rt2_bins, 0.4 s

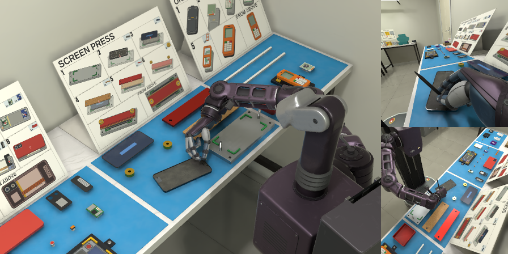R 477 -60 35, -67 30 -68, 35 93 7, 2, tips 14 32 104, 21 47 105, 4 45 104, -8 34 49, -17 32 45. Base. Camera -378 609 1105, 60 -45 -66, -59 -80 0

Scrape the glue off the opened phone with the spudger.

0 88 132 128 129 129 128 255 128 128 128 128 128 128 128 128 128 128 128 128 128 128 128 128 128 128
